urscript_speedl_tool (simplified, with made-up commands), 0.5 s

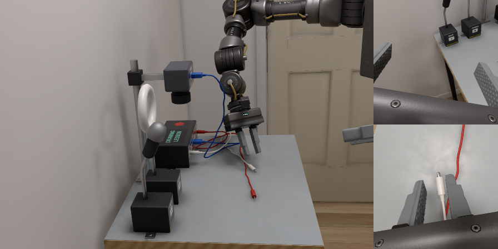R 158 515 1134, 19 85 -50, -93 0 -37, 27. L 275 297 683, -91 25 34, 41 42 81, 110. Camera 578, -2 35 94, 100 7 0

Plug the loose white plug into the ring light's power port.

right: speedl(in_tool([-0.029, 0.003, 0.045, -0.03, 0.00, 0.04]), a=5)
right: rq_move(214)
left: speedl(in_tool([0.000, 0.000, 0.000, 0.00, 0.00, 0.00]), a=5)
left: rq_move(0)
